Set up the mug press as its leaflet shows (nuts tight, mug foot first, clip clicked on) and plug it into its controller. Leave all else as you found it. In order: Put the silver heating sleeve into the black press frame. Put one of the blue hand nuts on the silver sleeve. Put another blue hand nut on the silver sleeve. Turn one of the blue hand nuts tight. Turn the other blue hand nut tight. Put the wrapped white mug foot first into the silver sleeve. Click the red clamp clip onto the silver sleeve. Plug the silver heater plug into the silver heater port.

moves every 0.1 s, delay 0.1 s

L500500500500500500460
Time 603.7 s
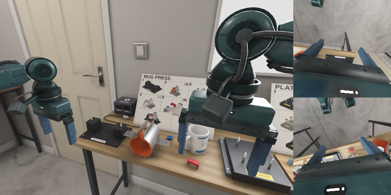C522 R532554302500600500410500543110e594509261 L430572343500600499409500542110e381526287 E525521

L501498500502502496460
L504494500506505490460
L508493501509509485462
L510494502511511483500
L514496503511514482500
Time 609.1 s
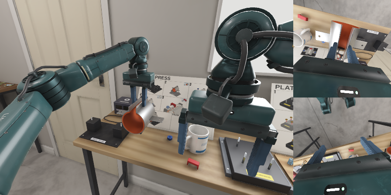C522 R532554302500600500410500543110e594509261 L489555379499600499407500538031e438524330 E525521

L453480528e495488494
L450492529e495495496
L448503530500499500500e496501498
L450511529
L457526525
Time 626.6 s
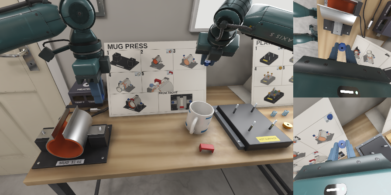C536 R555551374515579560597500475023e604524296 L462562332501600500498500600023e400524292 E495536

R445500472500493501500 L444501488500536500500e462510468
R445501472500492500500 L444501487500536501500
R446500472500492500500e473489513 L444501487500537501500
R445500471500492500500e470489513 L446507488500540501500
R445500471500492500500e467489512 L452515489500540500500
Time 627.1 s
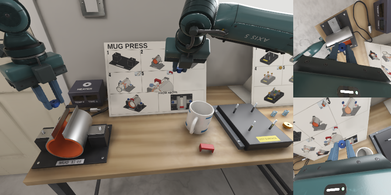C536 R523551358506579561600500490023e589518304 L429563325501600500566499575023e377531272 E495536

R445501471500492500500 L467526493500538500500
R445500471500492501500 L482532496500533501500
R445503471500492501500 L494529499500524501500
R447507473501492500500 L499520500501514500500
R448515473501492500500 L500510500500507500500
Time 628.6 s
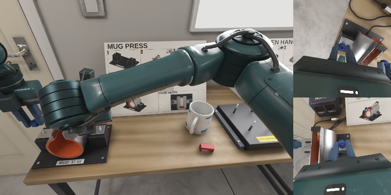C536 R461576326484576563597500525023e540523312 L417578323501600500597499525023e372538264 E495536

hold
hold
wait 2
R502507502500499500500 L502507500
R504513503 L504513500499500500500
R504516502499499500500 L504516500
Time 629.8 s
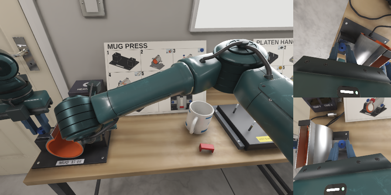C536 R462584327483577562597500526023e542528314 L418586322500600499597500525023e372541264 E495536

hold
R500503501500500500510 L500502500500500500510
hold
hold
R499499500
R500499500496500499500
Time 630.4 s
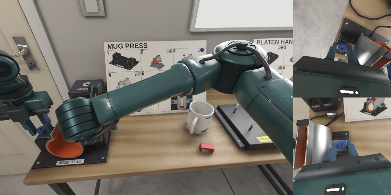C536 R462585327483577562597500526033e542528314 L418586322500600499597500525033e372541264 E495536

R500500500490500497500 L500499502501500500500
R500501500484500495500
R500501499480500495500
R500501499479500495500
R501501499479500494500
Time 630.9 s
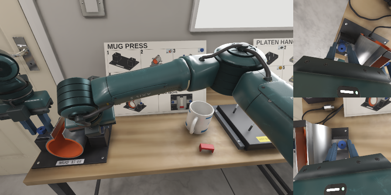C536 R462585327489591541597500525033e542531314 L418586323500600500597500525033e372541264 E495536

R500501498479499494500
R500500498479500494500
R501500499481500495500
R500499499485500496500
R500499500491488497500 L500500500500488500500
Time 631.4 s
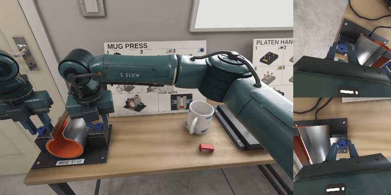C536 R462585326498600508597500526033e538534314 L418586323500600500597500525033e372541264 E495536

R500500500496467499500e496502500 L500500500500467500500e500496500
R501501500499452500500 L500500500500452500500
R501500500501447500500 L500500500500446500500
R500500500501447500500 L500501500500446499500
R499500500501446501500 L500500500500446499500
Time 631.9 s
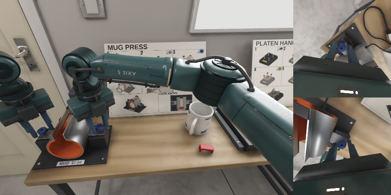C536 R463586326500600500558500581033e536536314 L418587323500600500558500581033e372541264 E495536

R500500500500445501500 L500500500500446500500e501496500
R500500500500446500500 L500500500500446500500
R500500500500446500500 L500499500500446500500
R500499500500446500500 L500500500500446499500
R500500500500446500500 L500501500500446499500
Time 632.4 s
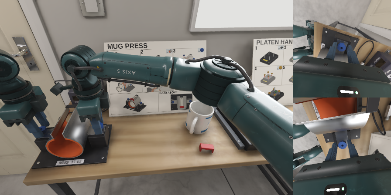C536 R463585326500600500464500593033e536536314 L418586323500600500465500594033e372540264 E495536

R500500500500446501500 L500500500500446499500
R500501500500446501500 L500500500500446499500e500496499
R501500501501446500500 L500500500500446500500
R500500500501446500500 L500500500500446500500
R500500500500446500500 L500500500500446499500
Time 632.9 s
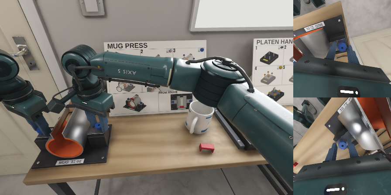C536 R463585326500600500405500532033e536537314 L418586323500600500405500532033e372539264 E495536

R500501500500446500500 L500500500500446499500
R500500500500446500500 L500500500500446499500
R500500500500446500500 L500500500500446499500e501497501
R500500500500446500500 L500500500500446499500
R500500500500458501467 L500500500500458500467
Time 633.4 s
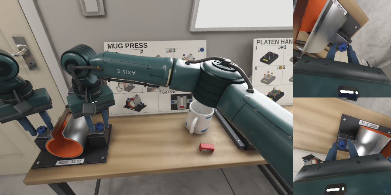C536 R463585326500600500421500439033e536537314 L419586323500600500421500439033e372539264 E495536

R500500500500478501500 L500500500500478500500
L500500500
hold
hold
hold
R499500500500522500500 L501500501500523500500
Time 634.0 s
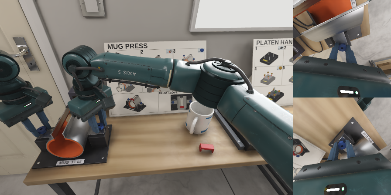C536 R463585326500600500450500413023e536538314 L418586323500600500450500413023e372539264 E495536

R499500500500544500500 L501500501500545500500
R500500500500555500500 L501500501500556500500e500500500
R500500500500555499500 L501500501500556500500
R500500500500555499500 L501500501500555500500
R500500500500555500500 L501500501500555500500e500499500
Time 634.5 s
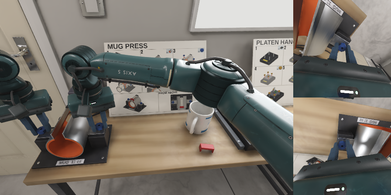C536 R463585326500600500406500466023e536537314 L418586323500600500406500466023e372539264 E495536

R500500500499555500500 L500499500500556501500
R501500500499555500500 L500499500500556501500
R501500500499555499500 L500499500500556501500
R501500500499555499500 L500499501500555501500
R501499500499555499500 L499499501500554501500e500498500
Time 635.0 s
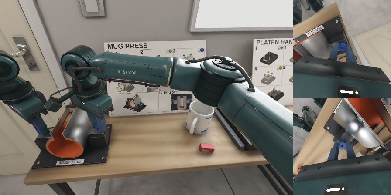C536 R462585326500600500420499561023e536536314 L419586323501600500421501561023e372540264 E495536

R502499500499555499500 L499499501501554501500
R502499500499555500500 L499499501501554501500
R502499499499555500500 L499499501501555501500
R502499499499555500500 L499499501501555501500
R502499499499555499500 L499499502501555501500e500499500
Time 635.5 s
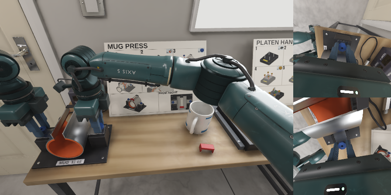C536 R462586326499600501518499598023e536535313 L419586322501600499518501598023e372541264 E495536

R502499499498555499500 L499499502501555501500
R502499498498555500500 L499499502502555501500
R502499498499554500500e502501500 L499499502502554501500e499499500
R501499498499555500500 L499499503502555500500
R501499498498554500500 L499499503501554500500
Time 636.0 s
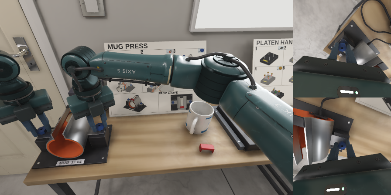C536 R462586326500600501588500548023e536534313 L419587322500600499588500547023e372540264 E495536

R501499498498554500500 L500499503502554500500
R501499498499555500500 L500499503502555500500e499498498
R500499498499552500500 L500499503501552500500
R500499498499533500500 L500499503501533500500
R500499498499512500500 L501499503502513500500
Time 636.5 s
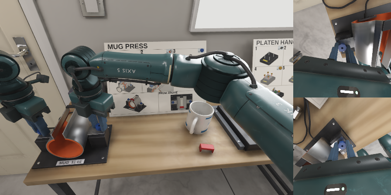C536 R463586327500600501586500448023e536533313 L418587322500600499585500448023e372541264 E495536

hold
hold
R500499498499495501510 L501499503501495500510
R500499498499488501508 L501499503501488500508
R500499498499472500500 L501499501501471500500
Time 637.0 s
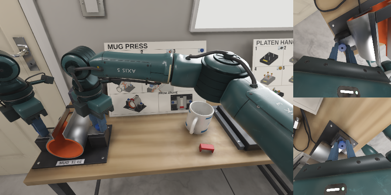C536 R463586327500600501584501446023e537533313 L418587322500600499584500445025e372541265 E495536

R500500499500456500500 L500500500501456499500
R499500500500448500500 L499500500501449499500
R500500500500447500500 L500500500500447500500e500496499
R500500500500447500500 L500500500500447500500
R500500500500447500500 L500500500500446500500
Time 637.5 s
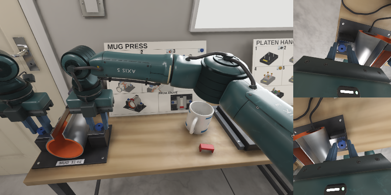C536 R463585326500600500596500527031e536535313 L418586323500600500597500526031e372540264 E495536

R500500500500447501500 L500500500500446499500
R500500500500447501500 L500500500500447499500
R500500500500447500500 L500500500500448500500
R500500500501446500500 L500500500500447500500e501496501
R500500500501447500500 L500500500500447499500
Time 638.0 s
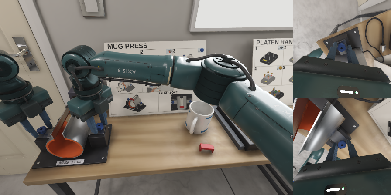C536 R462585326500600500533500594031e536535313 L418586323500600500534500594031e372540264 E495536

R500500501500447501500 L500500500500446499500
R500500500500447500500 L500501500500447499500
R500500500500447500500 L500500500500447500500
R500500500500447500500 L500500500500447500500e501497501
R500500500500447500500 L500500500500447499500
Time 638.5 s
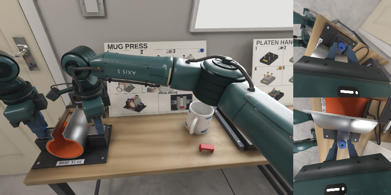C536 R463586326500600500449500586031e536536314 L418587323500600500450500586031e372540264 E495536

R500500500500447500500 L500500500500447499500
R500500500500446501500 L500500499500446499500
R500500500500446501500 L500500500500446499500
R500500500500447500500 L500500500500447499500e500496499
R500500500501447500500 L500500500499447500500
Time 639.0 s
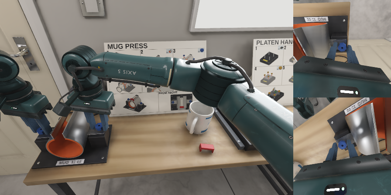C536 R463585326499600500400499497031e536537314 L418586323500600501400500498031e372539264 E495536

R500500500501447500500 L500499500499447500500
R500500500500447500500 L500499500500447499500
R500500500500451500469 L500500500501451499469
R500500500500469500500 L500500500500469500500
hold
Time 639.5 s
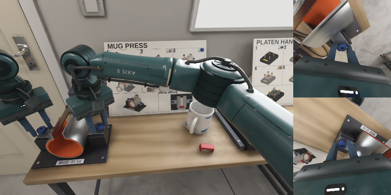C536 R463585326500600500441500419025e536537314 L418586323500600500440500420026e372539264 E495536

R500500500500502500500 L501500501500502500500
R500500500500511500500 L501500501501511500500
R500500500500527500500 L501500501500528500500
R500500500500543500500 L501500501500544500500e500498500
R500500500500552500500 L501500501500552500500
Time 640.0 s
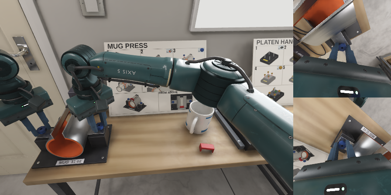C536 R463585326500600500430500429024e536537314 L418586323500600500430500429023e372539264 E495536

R500500500500553500500 L501500501500554500500
R500500500499553500500 L501500500500554500500
R500500500499554500500 L500500500500554501500
R501500500500554500500 L500500500500554501500e500499500
R501500500500554499500 L500500500500554500500
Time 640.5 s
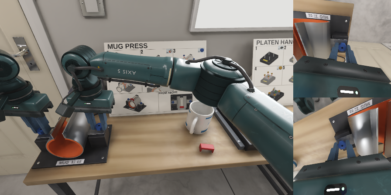C536 R462585326500600500403500525023e536536314 L418586323500600500403500525023e372540264 E495536

R501500500499553499500 L500500501501554501500
R501500500500553500500 L499500501501553501500
R501500500499553499500 L499500501501553501500e499499498
R501500500499553499500 L499500501501553501500
R501501499499553499500 L499500501501553501500
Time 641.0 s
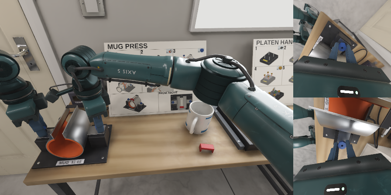C536 R462585326500600500466500594023e536535314 L419586323501600499467501594023e372540264 E495536

R501501499499554500500e500502501 L499500501501553501500
R501501499499553500500 L499500502501553501500
R501501499499554499500 L499500502501554501500
R501501499499553499500 L499500502501553501500
R501501499499554500500 L499500502501553500500
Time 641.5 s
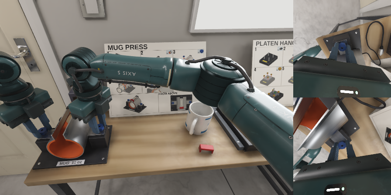C536 R462586326500600501550499587023e536536314 L419587322500600499550501586023e372541265 E495536

R501501499499553500500 L499500502501553500500
R501501498499553500500 L499500503502553501500e500499499
R501501498499553500500 L499500503502553500500
R501501498499553500500 L500500503501553500500
R500501498499553500500 L500500503501553500500
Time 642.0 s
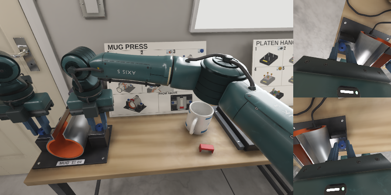C536 R463586327500600501600500498023e536535314 L418587322500600499600500498023e372541265 E495536

R500501498499549500500 L500500503501549500500e500498499
R500501498499532500500 L500500503501532500500
hold
L501500503501502500500
hold
